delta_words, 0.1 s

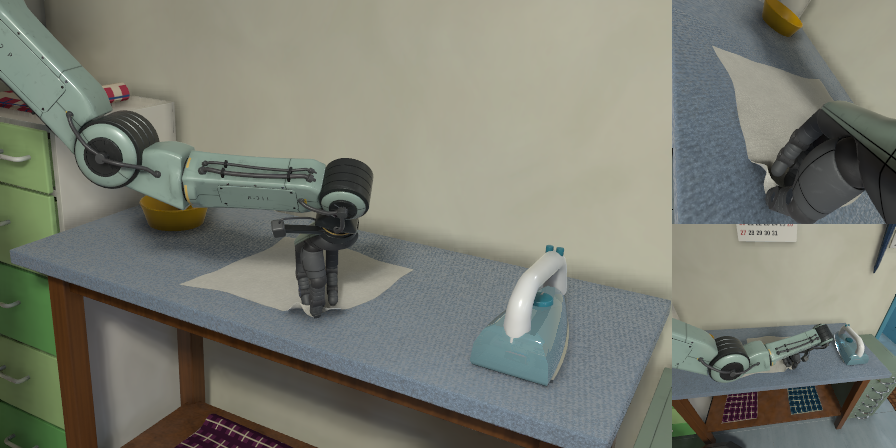R -25 541 1144, 0 100 -1, -24 1 97, 12, tips 20 37 149, 27 69 150, 5 66 150, -16 65 146. Camera 560, 1 33 94, 100 -2 0

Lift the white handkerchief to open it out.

R right 2 up 5 away 4 tipaway 1 cw 2 close 9t500506500i500496500m500495500r500494500
